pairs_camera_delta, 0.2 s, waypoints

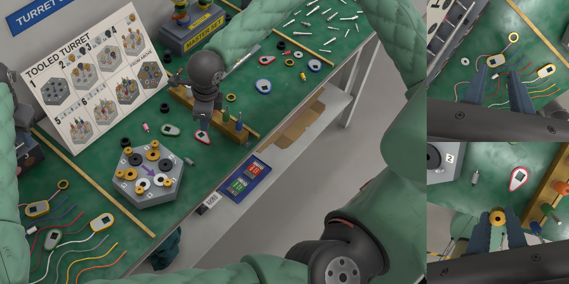R -22 -52 1332, -2 58 82, 13 -81 57, 21. L -460 -5 1180, -2 58 82, 97 19 -12, 29. Base. Camera 1198, 2 -58 -82

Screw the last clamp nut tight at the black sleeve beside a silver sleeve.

R: position x=-39 y=+34 z=-12 rotation rx=+0.2 ry=-7.5 rz=-10.6 grip=-21 | L: position x=+0 y=+0 z=+0 rotation rx=+0.1 ry=+0.0 rz=+0.0 | base forward=+0 left=+0 turn_left=+0.0
